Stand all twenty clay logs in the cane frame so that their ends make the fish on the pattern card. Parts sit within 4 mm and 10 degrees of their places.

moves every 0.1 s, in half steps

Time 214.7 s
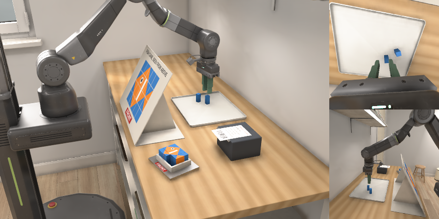C526 R540648598500600501452499588026e466534584

R499500518
R498498504
hold
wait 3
R497498496
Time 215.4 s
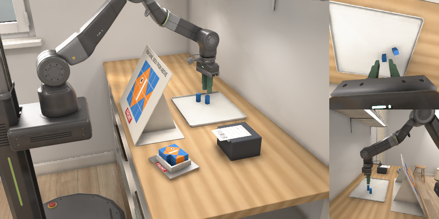C526 R540648599500600501452500588026e466534586

hold
hold
hold
R498514499
R498530499
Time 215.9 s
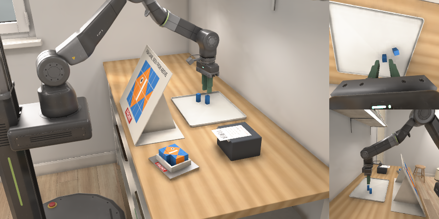C526 R540649599500600501452500588026e466535586

R498532499
R497522501
R497512501
R500504500
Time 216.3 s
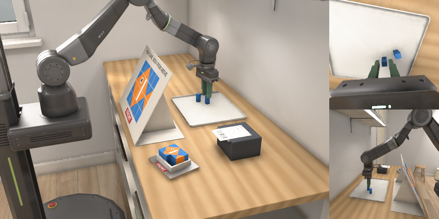C526 R540654599500600500452500588026e468537587

hold
hold
R498498499500500500487
hold
hold
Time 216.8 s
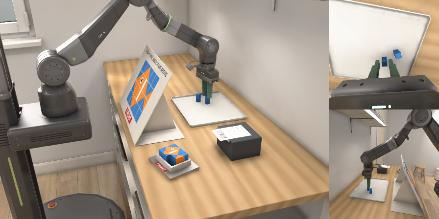C526 R540654599500600500452500588016e468538587

hold
hold
R498498499500500500497
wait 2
R498480499
R497458496
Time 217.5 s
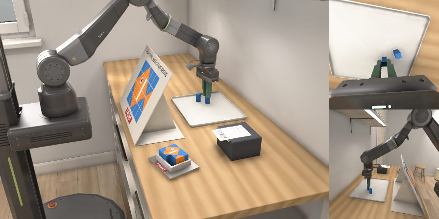C526 R540653599500600500452500588015e468537587

R497440476
R495434450502498501500
R494440419504498502500
R490454397505498503500
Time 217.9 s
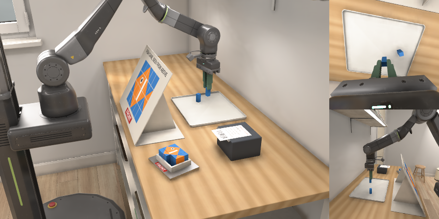C526 R539640589500600502451498587015e464529579

R485464385505498503500
R483466384505498503500
R481472385507498504500
R476478385506498506500
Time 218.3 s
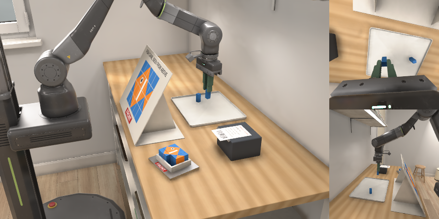C526 R536633564497600507450493586015e461522564

R470482384506498506500
R466486386507498504500
R462494386506498506500
R458500388506498506500
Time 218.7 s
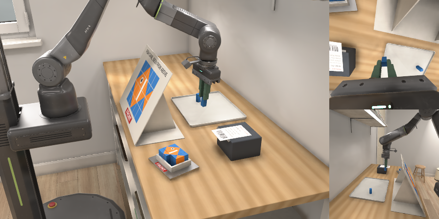C526 R529631538493599512449486585015e459520550

R453504390505498503500
R450508391505498503500
R447512392503498504500
R446516393503498504500
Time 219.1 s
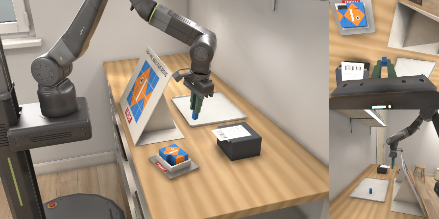C526 R519633514491598516448481583015e457520537

R444516394
R443518396
R442520398
R444520399
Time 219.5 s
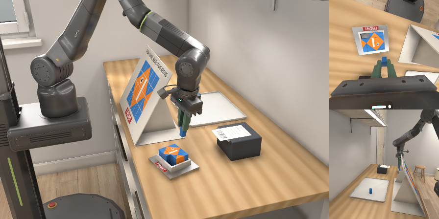C526 R507637491490598517448480583015e455521524

R449518409
R458514422
R471510445
R481506467
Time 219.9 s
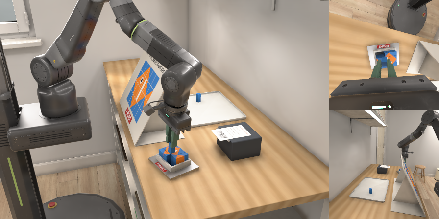C526 R498641474490598517448480583015e453524514

R490500485
R496498495
hold
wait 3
R498498504
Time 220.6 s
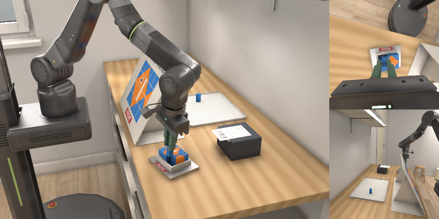C526 R497641472490598517448480583015e452525513

hold
R498498504
hold
hold
hold
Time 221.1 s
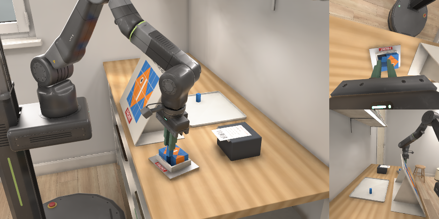C526 R497641472490598517448480583015e452524513

R499512502
R501524503503500499500
R499528502
R497526501
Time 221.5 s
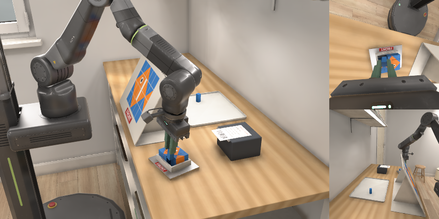C526 R498646472490598518448479583015e454527511

R496524503
R498524504
R498522504
R495516504
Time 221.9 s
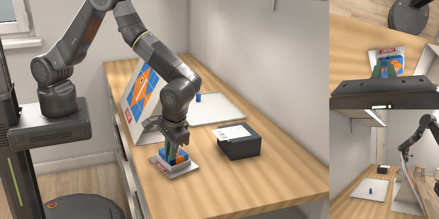C526 R498651472490598518448479583015e456530510

R496506503
hold
hold
R497502501
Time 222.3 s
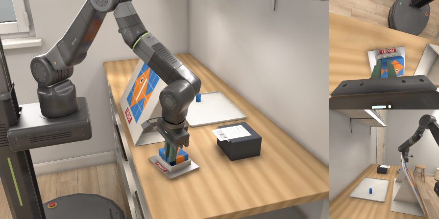C526 R497652473490598518448479583015e457530510

R500504500500500500516
hold
hold
hold
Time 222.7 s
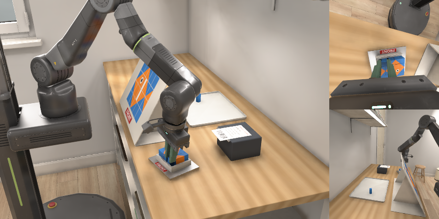C526 R498653472490598518448479583026e457531510

hold
R497498501
hold
hold
R500482504
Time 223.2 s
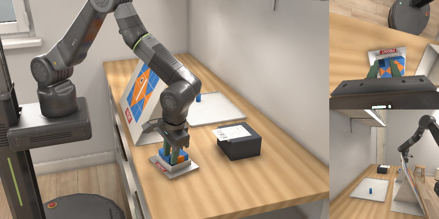C526 R497653472490598518448479583031e457531510

R507468513500500500495
R533464540498500499500
R559468568
R569470587498498499500
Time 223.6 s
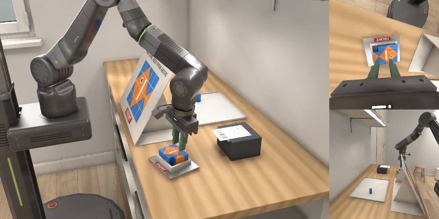C526 R507646483490598517448480583026e458527516

R567470594496498498500
R562470600497498496500
R557472604497496496500
R551476607497496496500
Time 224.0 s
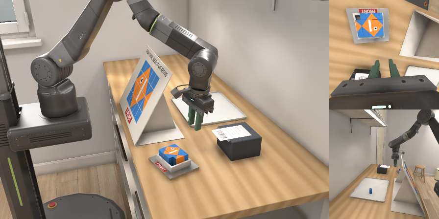C526 R520640505491599514445483582026e461525530

R545478611496496495500
R536480613496496495500
R530482616495496497500
R525488618495496497500
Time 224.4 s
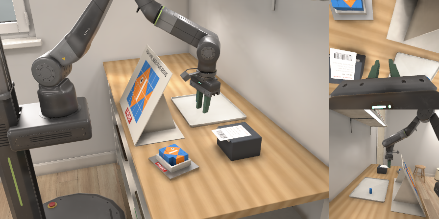C526 R528636530493599510442488581026e461522545

R519490620496496495500
R515494620496496495500
R510496619496496495500
R507502622496496495500
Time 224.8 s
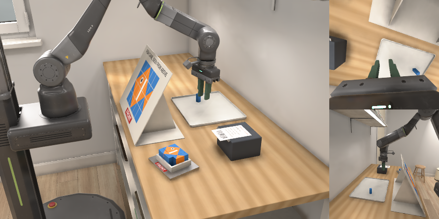C526 R532635556496600506440493579026e460521559

R503506620496496495500
R500512621497496496500
R499516620497498496500
R495522618497498496500
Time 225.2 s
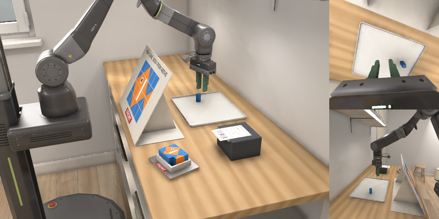C526 R532638582498600502438497578026e460523574

R493528613497498496500
R492532598497498496500
R491532579
R493528555500498500500
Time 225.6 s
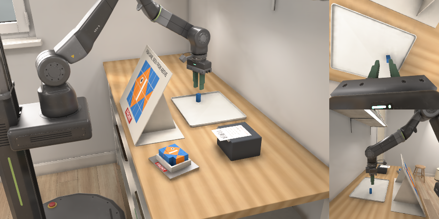C526 R531646602500600500437500577026e460528586

R495520534500498500500
R494510515
hold
hold
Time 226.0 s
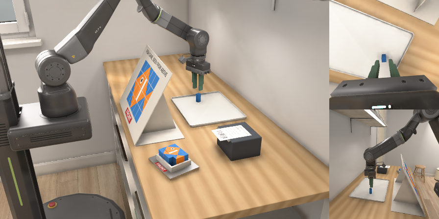C526 R530648605500600500436500577026e460530589

hold
hold
hold
R499498497
hold
R499498497
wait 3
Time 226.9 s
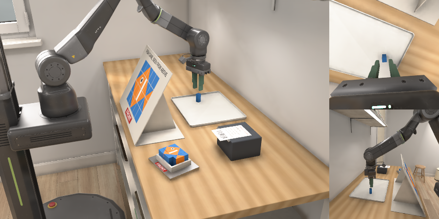C526 R530648605500600500436500577026e460530589

R498514499
R498528499501502498500
R498530499
R498522499
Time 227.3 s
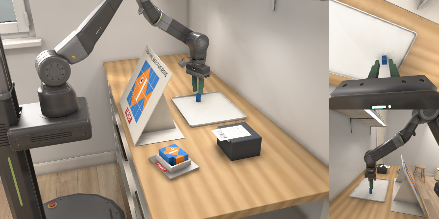C526 R530652605500600500437500578026e462532590

R498512499
R498504499
R498500499
hold
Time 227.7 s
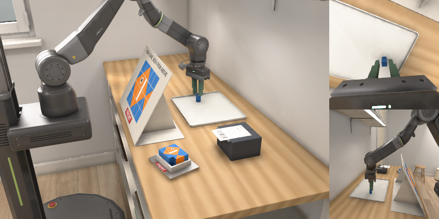C526 R530654605501600501437500578026e463533590

R498500499500500500487
hold
R498498499
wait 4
R498498499500500500497
hold
hold
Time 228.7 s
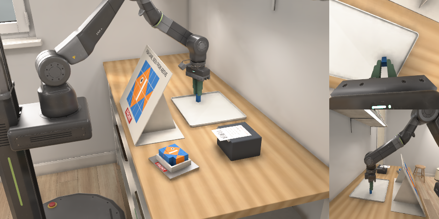C526 R530654605500600500437500578015e463533590

R498478499
R499458493
R500444470
R503444440
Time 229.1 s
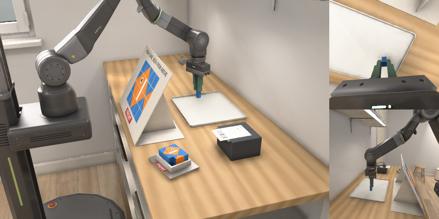C526 R530647602500600500437500578015e460529588

R507454408
R506466385
R505470378
R505466378498502499500
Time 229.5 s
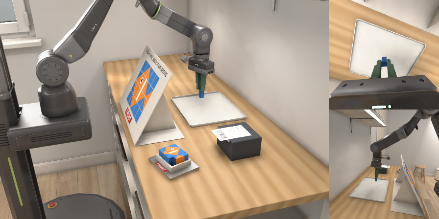C526 R532639580501600501437500578015e459522575

R501468377
R497468376500504500500
R493472375500504500500
R487474377497504501500
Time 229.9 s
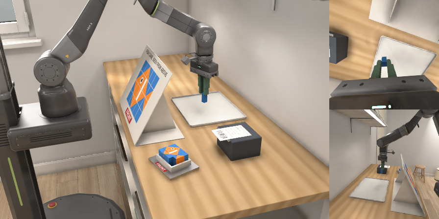C526 R532632553501600501439500579015e457518561

R482480379497504501500
R476484377500506500500
R468490378500506500500
R463496380498506499500
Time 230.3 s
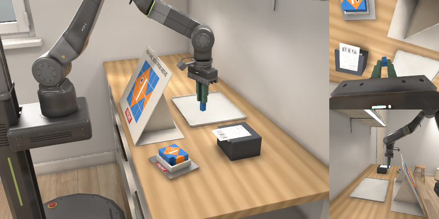C526 R527629526501600501442500581015e454516548

R458502381
R451508385498504499500
R447514389498506499500
R443520392
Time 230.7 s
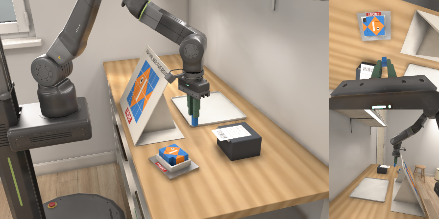C526 R517631500501600500445500583015e452516535

R439526394499504502500
R436530399
R439530412
R446528427498502499500
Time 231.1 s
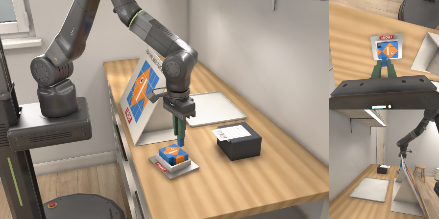C526 R504638478501600501446500584015e450518523

R461522449
R474514468
R485506485
hold
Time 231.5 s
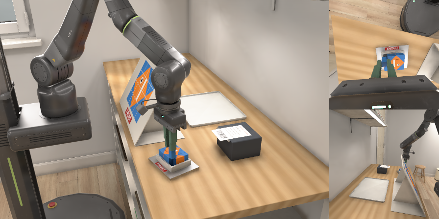C526 R498641470501600500447500585015e449519517

hold
hold
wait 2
R498498504
hold
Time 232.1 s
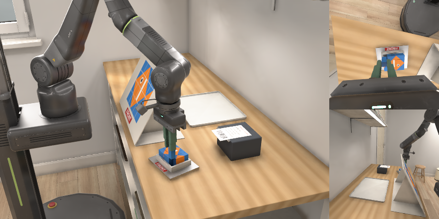C526 R498641470501600500447501585015e449519517

R498498504
hold
R499498502
R499500502
R498512504
R498524504
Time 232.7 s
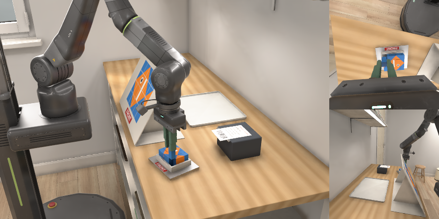C526 R498642470501600500447501585015e449520517

R501528503
R501524503
R498524504
R496524503
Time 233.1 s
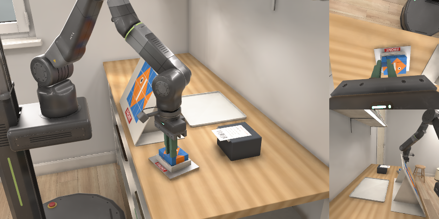C526 R498649471501600500447501585015e452523516

R497518501
R500510500
R499504502
R497502501
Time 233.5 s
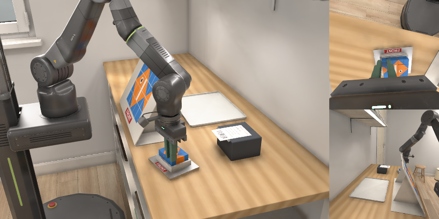C526 R499652471501600500447501585015e454524515

R497500501
hold
hold
R499498502501500498516
hold
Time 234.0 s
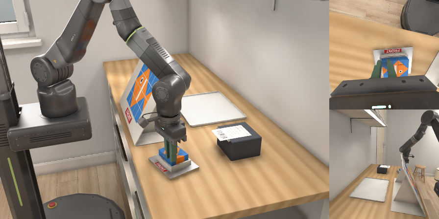C526 R499652471501600500447501585015e454524515

R497498501
hold
hold
hold
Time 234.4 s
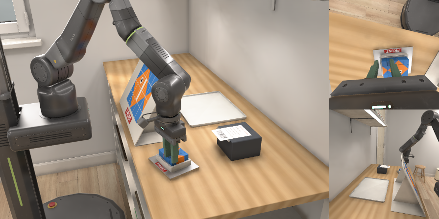C526 R498652471502600500447501585031e454524515

hold
hold
R496478503
R494454506500500500540
R484422516499500502540
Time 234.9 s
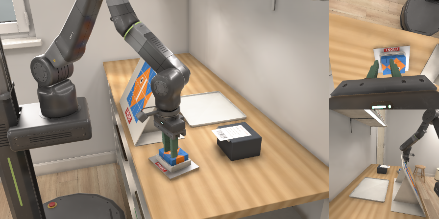C526 R498647471502600500447501585031e451522516

R472400530499500502540
R461404543500500500537
R456424547
R465452540501500503500
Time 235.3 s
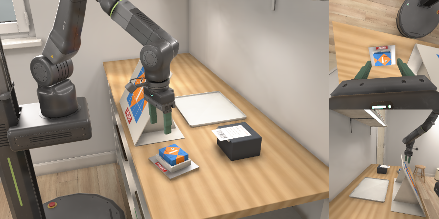C526 R490627480501600500447501585074e438509526

R476472528
R488488514
R494496506
hold
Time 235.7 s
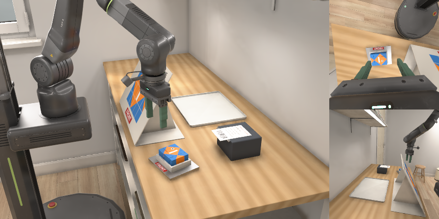C526 R488625483500600500447500585074e434506529

hold
hold
hold
hold
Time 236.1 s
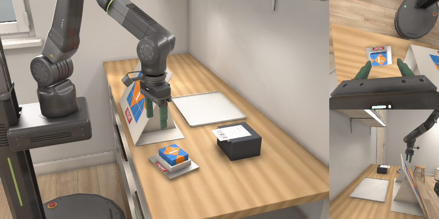C526 R488625483500600500447500585074e434506529

hold
hold
hold
hold
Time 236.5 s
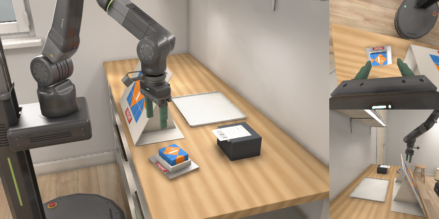C526 R488625483500600500447500585074e434506529

done
